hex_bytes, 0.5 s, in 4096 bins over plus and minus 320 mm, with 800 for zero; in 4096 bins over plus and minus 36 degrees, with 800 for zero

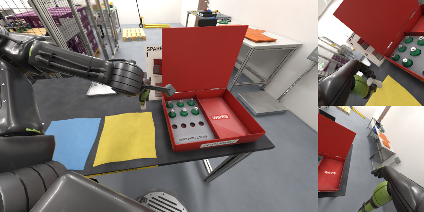R 490 50 202, 0 100 0, 34 0 94, 96, tips 15 -12 123, 21 106 124, 4 106 125, -13 107 122, -28 104 102. L -65 329 352, -12 98 13, -15 12 -98, 14, tips 15 -31 124, 24 -58 125, 5 -63 125, -10 -43 56, -22 -42 51. Base. Head 20 46. Camera 484, 0 72 70, 100 0 0

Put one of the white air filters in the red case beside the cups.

7F7803803800800800000800800800800800800800800800800800800800800800A898A27B68148218A1FFF800800800800800800800800800800800800800800800800800800800800
